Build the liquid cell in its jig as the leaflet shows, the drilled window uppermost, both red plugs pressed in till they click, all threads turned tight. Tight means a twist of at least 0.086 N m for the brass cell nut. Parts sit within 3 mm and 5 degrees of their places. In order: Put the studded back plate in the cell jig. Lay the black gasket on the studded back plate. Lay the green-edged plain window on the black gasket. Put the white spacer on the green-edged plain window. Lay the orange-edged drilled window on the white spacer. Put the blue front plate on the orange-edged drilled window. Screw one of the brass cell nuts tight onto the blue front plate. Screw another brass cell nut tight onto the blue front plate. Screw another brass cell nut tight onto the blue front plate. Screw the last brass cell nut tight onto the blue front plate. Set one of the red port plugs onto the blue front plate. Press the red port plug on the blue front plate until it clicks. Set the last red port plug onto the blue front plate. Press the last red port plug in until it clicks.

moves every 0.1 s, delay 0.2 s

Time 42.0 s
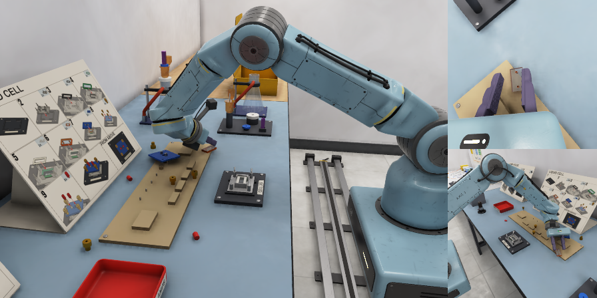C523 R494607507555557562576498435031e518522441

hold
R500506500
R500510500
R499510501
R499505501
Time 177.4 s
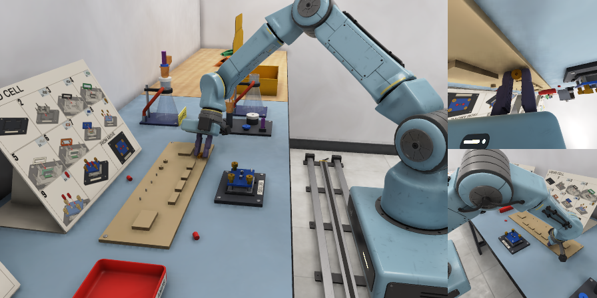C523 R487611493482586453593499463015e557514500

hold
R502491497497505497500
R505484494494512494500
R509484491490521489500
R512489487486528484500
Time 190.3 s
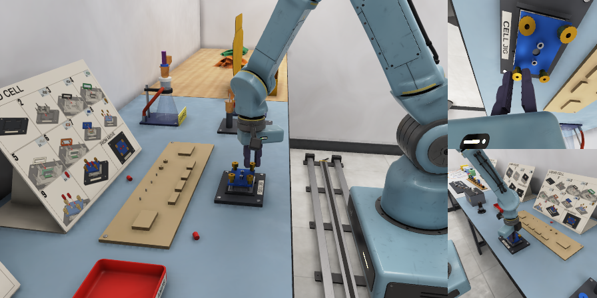C523 R517602461500600499401500486015e556482437

R502501502499556500500
R502501502500555500500
R503501502500555500500
R503501501500556500500
R503501500500556500500
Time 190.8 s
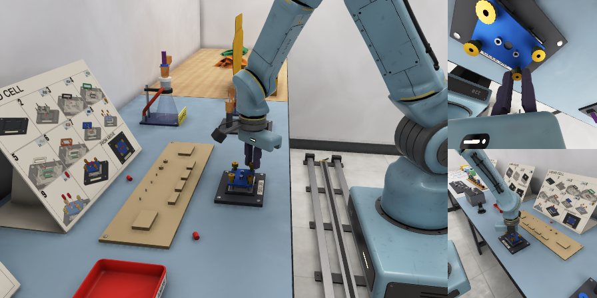C523 R518602463500600500440500580015e552484427

R503501500500556500500
R503501499500556500500
R503501499500557500500
R502501498500550500500
R501501498501538500500
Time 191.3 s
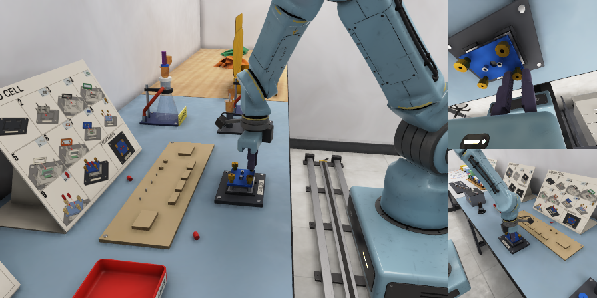C523 R519602463501600500540499592015e547489415

R501501499501524500500
R500501500500510500500
R500501500
R500501500500500500500
hold
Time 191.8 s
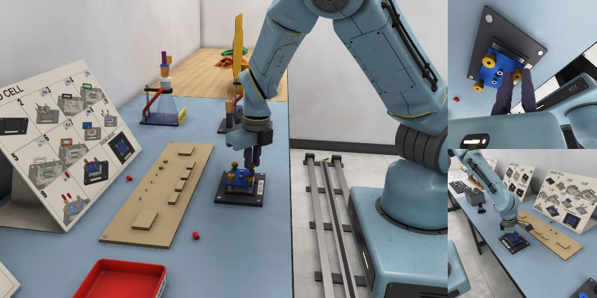C523 R520602462501600501579499561015e543495405

R500501500500500500510
R500501500500499500506
hold
hold
R500500501500493500500
R500500502500481500500
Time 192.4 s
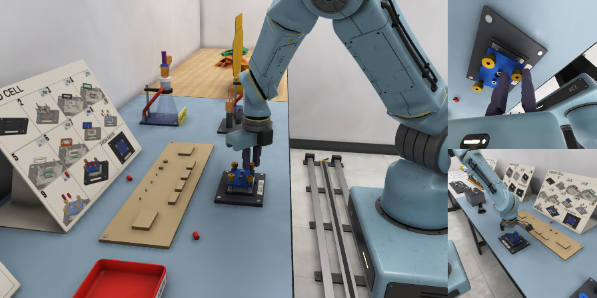C523 R520602462501600501579499561021e543495405

R499499503500467500500
R498499503500454500500
R496500502500446500500
R496500502500445500500
R496500501500445500500
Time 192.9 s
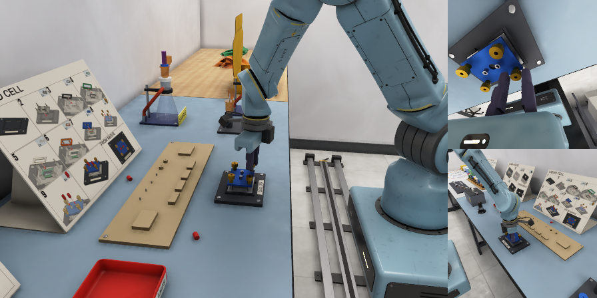C523 R519602463500600501543499590021e546491413

R496500499500444500500
R495500498500444500500
R496500498500444500500
R497500497500444500500
R497500496500445500500
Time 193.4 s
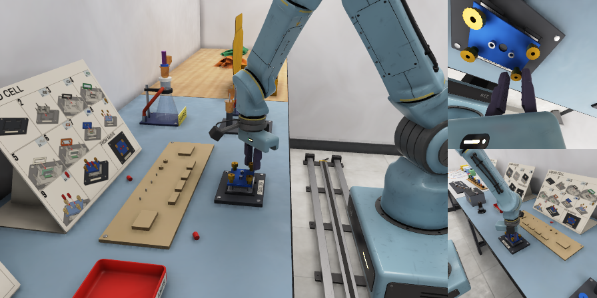C523 R517602463500600500434500575021e551485426

R498500496500445500500
R499500495500444500500
R501499495500444500500
R502500496500444500500
R502500496500445500500
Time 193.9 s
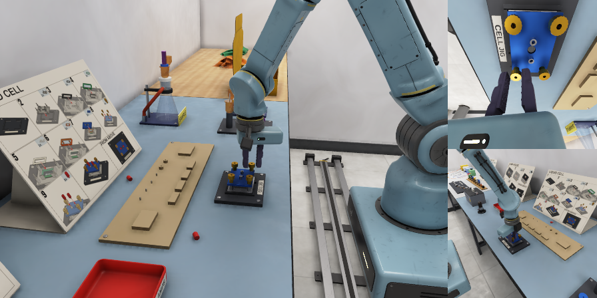C523 R516602461500600499402500480021e555483436

R503500497501445500500
R504500497501444500500
R504500498500445500500
R504500499500444500500
R505500500500445500500
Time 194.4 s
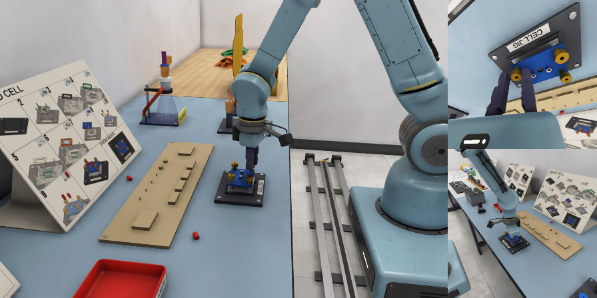C523 R517602459501600499469499405021e559481443

R505500500500445500500
R504500502500445500500
R504500503500444500500
R503500503500445500500
R503500504500444500500
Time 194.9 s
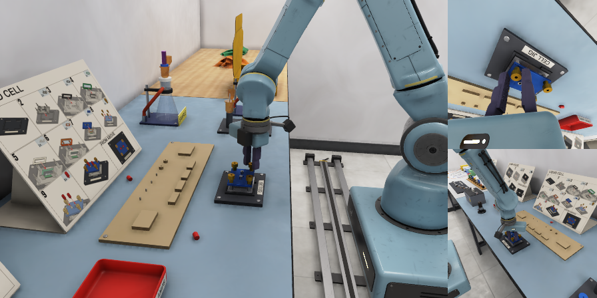C523 R520602459501600499567499426021e562481452

R502501504500444500500
R501501504500445500500
R499500504500445500500
R498499505500445500500
R498500505500444500500
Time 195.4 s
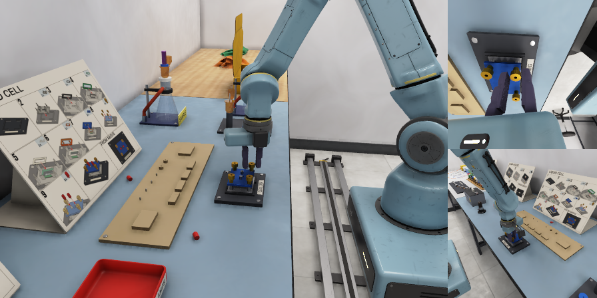C523 R521602461501600500598499522021e566482461

R498500503500450500500
R497500501500462500500
R497500500500476500489
R499500500500490500500
hold
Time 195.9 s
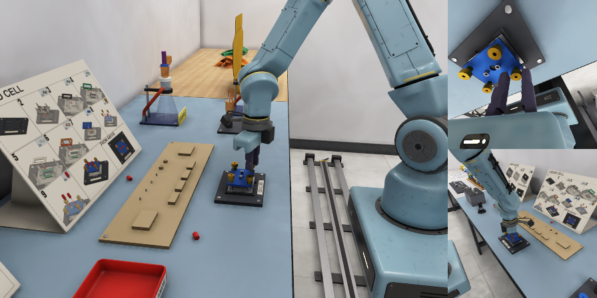C523 R519602463499600500549500587021e568485470

hold
hold
R500500500
R500501499500506500490
R501501499500518500500
R501501498500532500500
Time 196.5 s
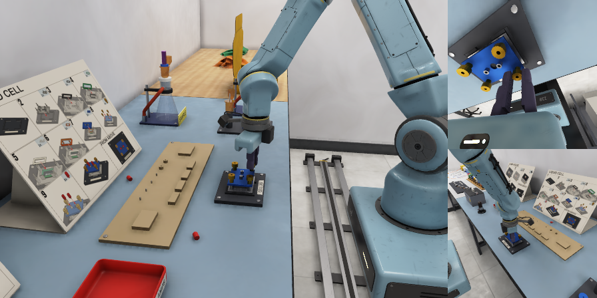C523 R519602462499600500542500591015e569485471

R501501497500546500500
R501501497500554500500
R501501496500557500500
R500501496500556500500
R499501496500557500500
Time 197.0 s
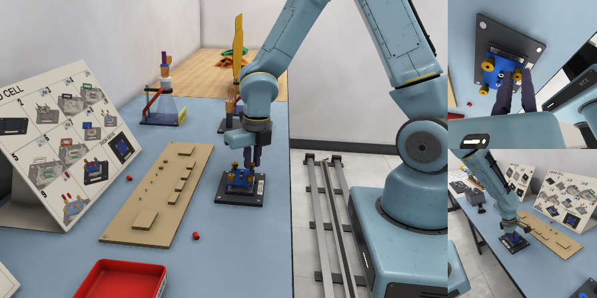C523 R520602461500600500593500537015e567483465

R499501497500557500500
R498501497500556500500
R497501498500557500500
R497501498500556500500
R497501499500556500500
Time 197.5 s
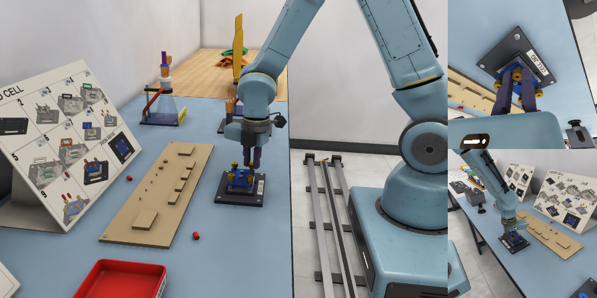C523 R520602460501600499577499436015e564481455

R497501499500557500500
R497501500500556500500
R497501501500556500500
R497501501500556499500
R498501502500557499500
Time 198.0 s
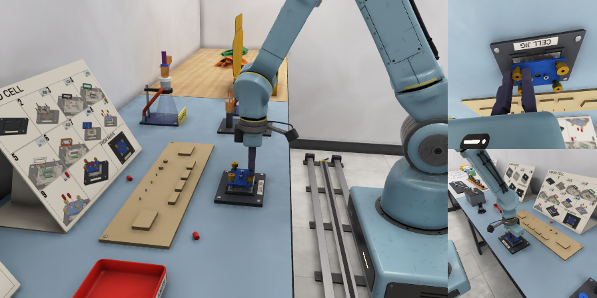C523 R518602459501600499482499402015e560481447

R498501503500557500500
R499501503500556500500
R499501503500555500500
R500501503500556500500
R501501503500556500500
